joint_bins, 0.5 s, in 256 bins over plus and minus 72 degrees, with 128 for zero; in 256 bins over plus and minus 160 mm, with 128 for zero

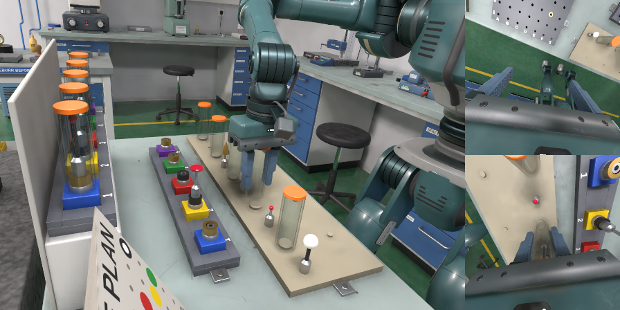R joints 93 29 -109 95 -88 72 159, 468 -111 924, 0 0 -100, 100 -7 0, 34. L joints -25 131 40 116 126 -81 46, 370 250 1159, 0 0 -100, 0 -100 0, 110. Torso joints 440. Base. Camera 794 304 1213, -49 -76 -42, -86 51 8

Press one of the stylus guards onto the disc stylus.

141 128 133 123 141 139 121 70 128 128 128 128 128 128 128 255 127 128 128 128
